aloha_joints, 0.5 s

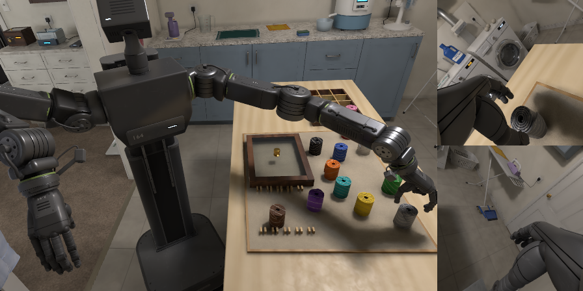R joints -22 128 28 118 91 -49 55, 503 -265 270, 0 0 -100, 100 0 0, 81, tips 13 -10 103, 18 89 104, 3 90 105, -11 90 102, -24 88 86. L joints 80 44 -80 30 65 -53 33, 666 556 96, 0 0 -100, -77 -64 0, 58, tips 12 -4 105, 20 -74 105, 6 -75 105, -8 -34 55, -18 -33 50. Torso joints 732. Base. Camera 936 -126 723, -75 32 -59, 43 90 -7
[1.402, 0.768, -1.392, 0.520, 1.131, -0.924, 0.568, 0.71, 0.012, -0.004, 0.105, 0.020, -0.074, 0.105, 0.006, -0.075, 0.105, -0.008, -0.034, 0.055, -0.018, -0.033, 0.050, -0.393, 2.238, 0.486, 2.056, 1.584, -0.856, 0.967, 1.00, 0.013, -0.010, 0.103, 0.018, 0.089, 0.104, 0.003, 0.090, 0.105, -0.011, 0.090, 0.102, -0.024, 0.088, 0.086, 0.732, 0.000, 0.000, 0.000]

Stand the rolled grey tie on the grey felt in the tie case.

[1.369, 0.757, -1.386, 0.497, 1.133, -0.888, 0.566, 0.72, 0.012, -0.004, 0.105, 0.020, -0.074, 0.105, 0.005, -0.074, 0.105, -0.008, -0.034, 0.056, -0.017, -0.033, 0.049, -0.393, 2.238, 0.486, 2.055, 1.584, -0.856, 0.967, 1.00, 0.013, -0.010, 0.103, 0.018, 0.089, 0.104, 0.003, 0.090, 0.105, -0.011, 0.090, 0.102, -0.024, 0.088, 0.086, 0.732, 0.000, 0.000, 0.000]
